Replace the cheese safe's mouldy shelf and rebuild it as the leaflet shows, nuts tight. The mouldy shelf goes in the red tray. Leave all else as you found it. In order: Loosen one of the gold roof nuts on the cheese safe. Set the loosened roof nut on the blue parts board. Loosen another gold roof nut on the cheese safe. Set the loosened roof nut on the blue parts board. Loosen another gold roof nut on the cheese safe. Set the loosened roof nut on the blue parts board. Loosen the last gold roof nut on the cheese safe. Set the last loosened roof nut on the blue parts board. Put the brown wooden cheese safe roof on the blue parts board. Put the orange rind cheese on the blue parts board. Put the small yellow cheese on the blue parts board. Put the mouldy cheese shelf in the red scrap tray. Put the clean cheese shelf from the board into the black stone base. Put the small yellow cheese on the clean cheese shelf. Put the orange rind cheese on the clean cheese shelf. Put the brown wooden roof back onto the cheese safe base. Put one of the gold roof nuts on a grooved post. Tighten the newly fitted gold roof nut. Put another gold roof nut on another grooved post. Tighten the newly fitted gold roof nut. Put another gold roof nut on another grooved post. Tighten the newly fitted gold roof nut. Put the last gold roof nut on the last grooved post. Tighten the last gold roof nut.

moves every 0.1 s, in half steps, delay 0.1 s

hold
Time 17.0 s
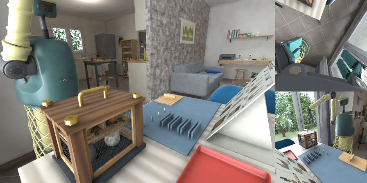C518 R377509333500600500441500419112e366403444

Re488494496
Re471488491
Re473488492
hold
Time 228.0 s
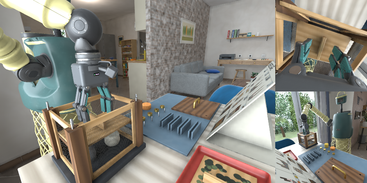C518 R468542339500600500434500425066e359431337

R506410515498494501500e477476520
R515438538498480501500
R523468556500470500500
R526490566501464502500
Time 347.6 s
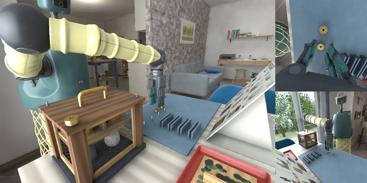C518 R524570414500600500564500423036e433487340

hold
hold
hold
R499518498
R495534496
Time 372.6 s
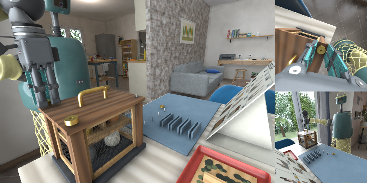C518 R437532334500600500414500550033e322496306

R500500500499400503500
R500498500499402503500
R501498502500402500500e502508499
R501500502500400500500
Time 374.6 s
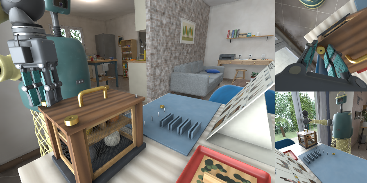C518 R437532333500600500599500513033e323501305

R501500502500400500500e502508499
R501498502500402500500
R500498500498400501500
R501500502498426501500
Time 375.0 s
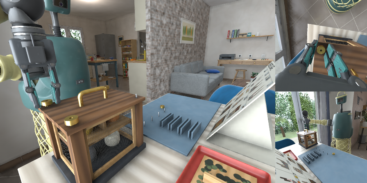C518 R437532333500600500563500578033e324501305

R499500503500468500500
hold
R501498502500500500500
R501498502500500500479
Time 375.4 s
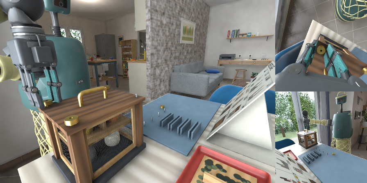C518 R437532333500600500551500586033e324501305

R501500502500502500500
R500500500500504500500
R501500502500518500500
R501500502500538500500e504504500
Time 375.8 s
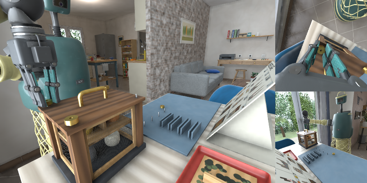C518 R437532333500600500556500583021e323501305

R501500502500562500500
R501500502500584500500
R501500502500596500500
R501500502501600497500e498500501
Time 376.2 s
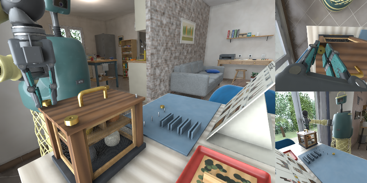C518 R437532333500600500589500547021e324501305

R501500502501600497500
R501500502502598499500
R501500502502598499500
R501500502499600498500e500500500
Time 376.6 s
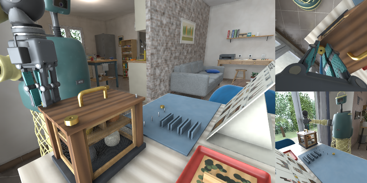C518 R437532333500600500593500464021e323500306

R501500502499602498500
R501500502501600497500
R501498502501600497500
R501498502502598499500e500498500
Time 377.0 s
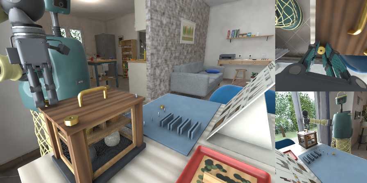C518 R437532333500600500542500409021e323499306

R501498502502598499500
R501500502501600497500
R501500502501600497500e498500501
R501500502502600499500
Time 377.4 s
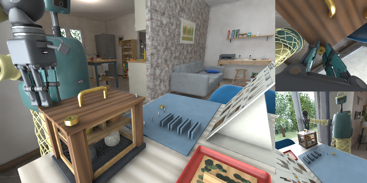C518 R437532333500600500468500405021e323498306

R501500502502598499500
R501500502501600497500e498498501
R501500502501600497500
R501498502502600499500
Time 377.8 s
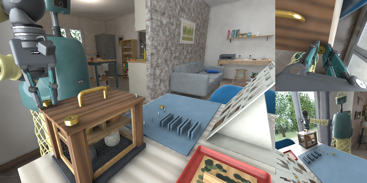C518 R437532333500600500417500445021e323498306

R501498502501600497500e498498501
R501498502501600497500
R501500502501600497500
R501500502501600497500e498498501
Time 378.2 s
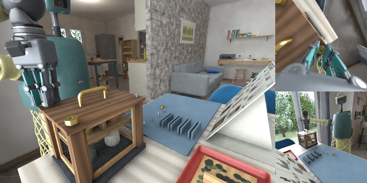C518 R437532333500600500404500527021e322496306

R501500502501598497500
R501498502501600497500
R501498502499588498500e500500500
R501498502499550498500
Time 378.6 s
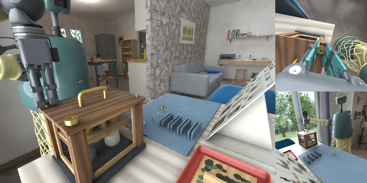C518 R437532333500600500440500580021e322495306

hold
hold
R501498502500498500512
R501498502500492500500
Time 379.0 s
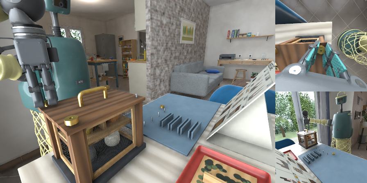C518 R437532333500600500451500587021e322496306

R501498502500474500500
R500500500500454500500
R500500500498428501500
R501500502498410501500
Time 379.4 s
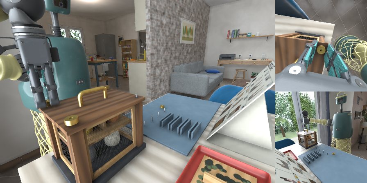C518 R437532333500600500424500565033e322496306

R501498502500402500500e499508498
R501498502500402500500
R498500501498402501500
R498500501498400501500e502508499
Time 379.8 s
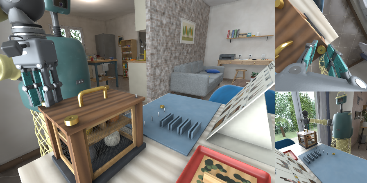C518 R437532333500600500400500495033e322497306

R501500502498400501500
R501500502499402503500
R501498502499402503500
R501498502498400501500e503510498
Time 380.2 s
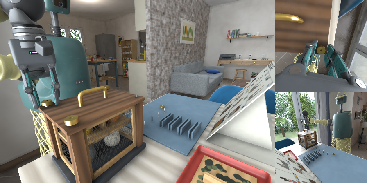C518 R437532333500600500431500428033e323497306

R500500500498400501500
R500502500498402501500
R501500502500402500500
R499498503499400503500
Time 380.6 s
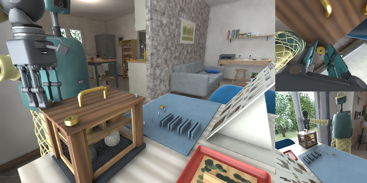C518 R437532333500600500489500401033e323499306

R500498500499400503500e503506498
R501500502498402501500
R501500502500400500500
R501498502500400500500
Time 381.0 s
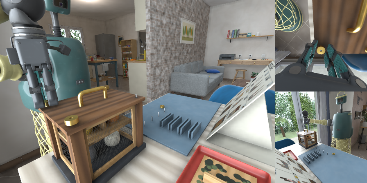C518 R437532333500600500568500427033e323500306

R501498502498400501500e503508498
R500500500498402501500
R500502500499400503500
R499498503498400501500
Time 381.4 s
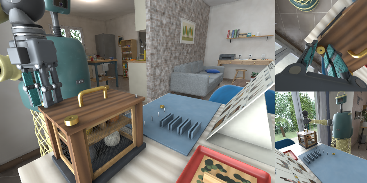C518 R437532333500600500600500495033e323500305

R499498503498402501500e502508499
R500498500498400501500
R500502500501400502500
R501498502501402502500
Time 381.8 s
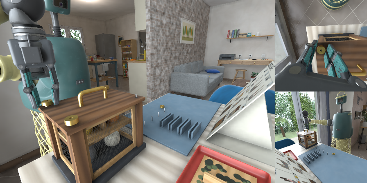C518 R437532333500600500582500557033e324501305

R501498502498426501500
hold
R501500502500494500500
hold
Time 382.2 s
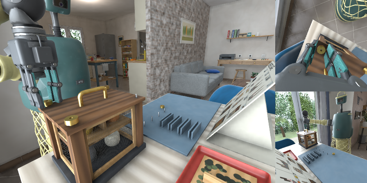C518 R437532333500600500551500586033e324501305

R499498503500500500479
hold
R500500500500504500500e502506499
R501500502500526500500e503508498
R501500502500556500500
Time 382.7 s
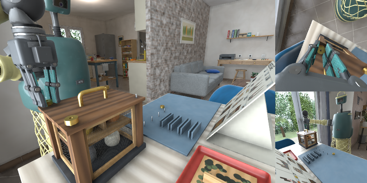C518 R437532333500600500554500584021e324502305

R501500502501578497500
R501500502501592497500
R501500502502598499500
R501500502502598499500e500500500
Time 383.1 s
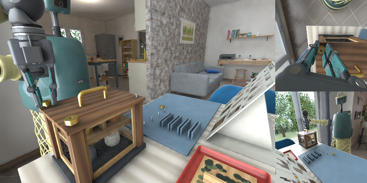C518 R437532333500600500593500537021e323501305

R501500502502600499500
R501500502501600497500
R501500502499600498500
R501500502502600499500e500502500
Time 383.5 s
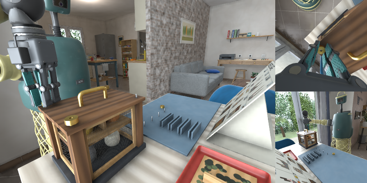C518 R437532333500600500593500464021e323500306

R501500502502600499500
R501500502501600497500
R501500502499600498500
R501500502499600498500e500500500
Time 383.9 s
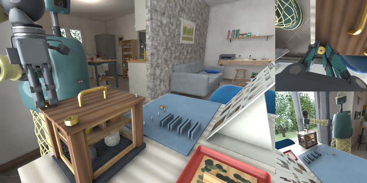C518 R437532333500600500550500414021e323499306

R501500502501600497500
R501500502501600497500
R501500502501598497500
R501500502502598499500e500500500
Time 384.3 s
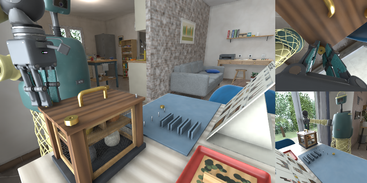C518 R437532333500600500468500405021e322498306

R501500502502600499500
R501500502502600499500
R501500502501600497500
R501500502501596497500e500504500
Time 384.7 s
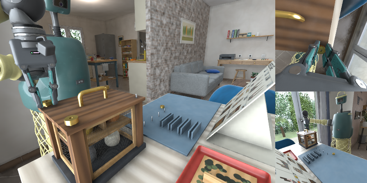C518 R437532333500600500412500453021e322497306

R500500500502566499500
R500500500502526499500
hold
hold
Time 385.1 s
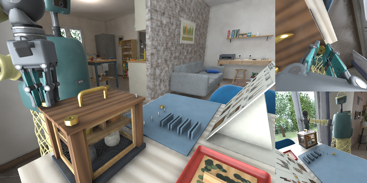C518 R437532333500600500400500490021e322498306

R501500502500544500500
R501500502500588500500
R501500502499602498500
R501500502501604497500e498498501
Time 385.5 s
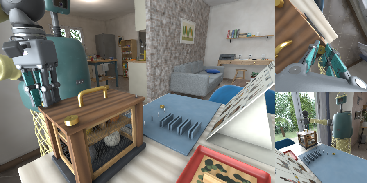C518 R437532333500600500402500522021e322497306

R500498500501604497500
R500498500502598499500
R501498502500562500500
R501498502499526498500
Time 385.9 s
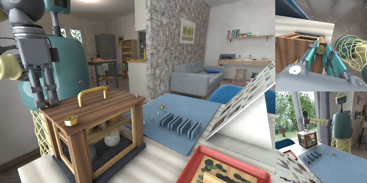C518 R437532333500600500447499585023e322495307

hold
hold
R500498500500502500514
hold
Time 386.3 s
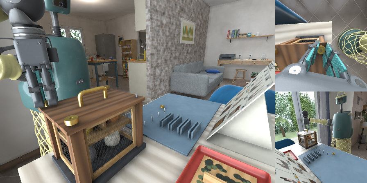C518 R437532333500600500452500588023e322495307

hold
R501500502
R501496502
R501472502e504498500
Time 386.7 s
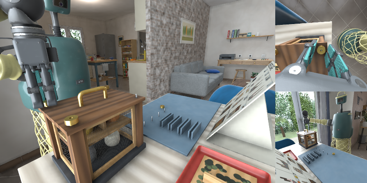C518 R437532333500600500453500588036e322495307

R503446505500496500500
R520442523498480501500
R544452544498462501500
R563472561498446501500e578462499
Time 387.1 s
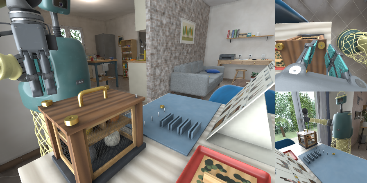C518 R440522336500600500444500583036e329489307

R572490569500436500500e590470499
R576500572501432502500e593470502
R577502574500432500500e596472507
R578500575500432500500e596476510
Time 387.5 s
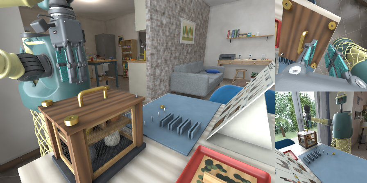C518 R456520351499600500412499547036e349482307

R577500574500430500500e598480513
R577500574500430500500e598480518
R577502574500432500500e597486520
R577502574500432500500e596492523
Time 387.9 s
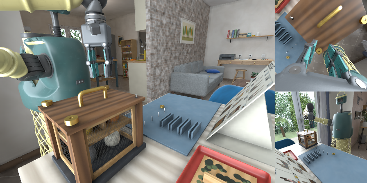C518 R473520367499600500400499496036e372478311

R574508573500432500500e596498526
R573516571502430499500e594506527
R575526570501428497500e592514528
R571538568499428498500e589520530
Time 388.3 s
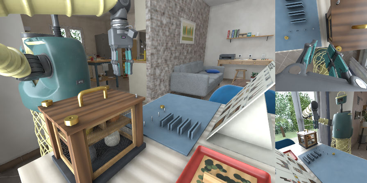C518 R487521381499600500412499452036e388478316

R567548565500430500500e584526530
R565556562500432500500e582532531
R563560558499432498500e576532532
R563560558499432498500e575538535
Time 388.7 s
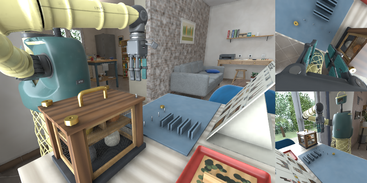C518 R504533397499600500456500410036e412485325

R562560559500432500500e571540535
R562562559500432500500e571540540
R562562559499432498500e568540542
R562560559501432497500e565540546
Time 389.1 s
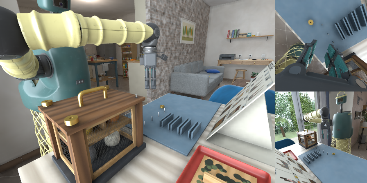C518 R516545408499600500500500400036e425491332

R562560557501434497500e561540546
R558564552499438498500e560542549
R549566546499446498500e550540543
R532564528499466498500e527536524
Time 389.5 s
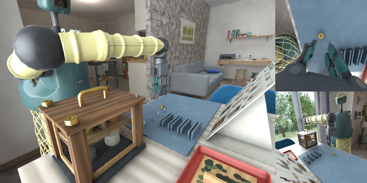C518 R530558421499600500549500413036e439500343

R512552509499486498500e512526509
R502530499e502516499
hold
hold
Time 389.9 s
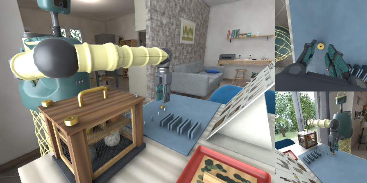C518 R534569424500600500562500422036e444506346

R500500500
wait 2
R495518499
R494536497
R496538498
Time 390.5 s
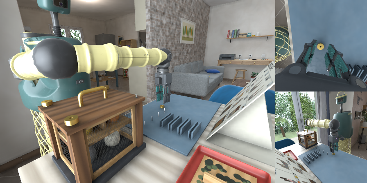C518 R533572424500600500562500422036e443507346

R500528500e498518497
R498516501e498516497
R498508501
hold
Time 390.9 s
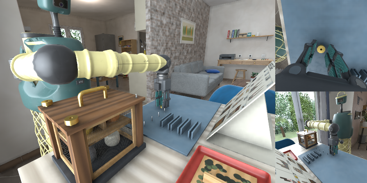C518 R533578424500600500562500422036e443510345

R501500502
hold
hold
R500500500500500500476
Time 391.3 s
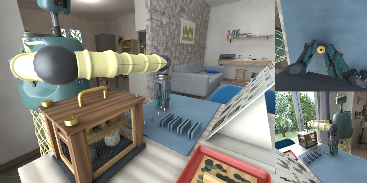C518 R533578424500600500562500422036e443510345

hold
hold
hold
hold
